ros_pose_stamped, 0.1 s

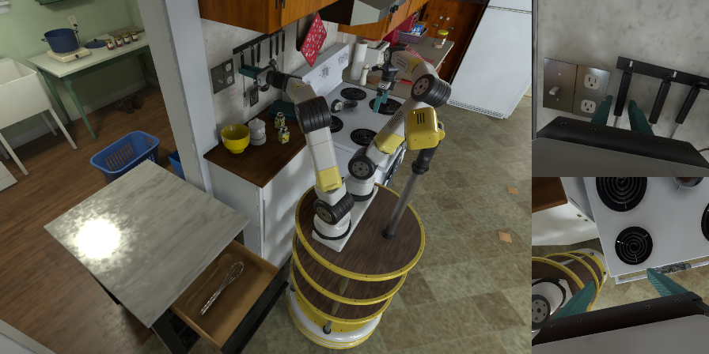R 170 -524 1188, 0 0 -100, 0 -100 0, 110. L 707 -85 1404, 100 0 0, 0 -100 0, 35. Camera -155 933 1992, 42 -58 -69, -81 -58 -1
right_pose: {position: {x: 0.1698, y: -0.5241, z: 1.1883}, orientation: {x: -1.000, y: 0.000, z: 0.001, w: 0.000}}
right_gripper: {position: 0.1100}
left_pose: {position: {x: 0.7073, y: -0.0855, z: 1.4039}, orientation: {x: -0.708, y: -0.001, z: -0.706, w: 0.001}}
left_gripper: {position: 0.0350}

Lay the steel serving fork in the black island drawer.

left_pose: {position: {x: 0.7067, y: -0.0860, z: 1.4031}, orientation: {x: -0.708, y: -0.001, z: -0.706, w: 0.001}}
left_gripper: {position: 0.0000}
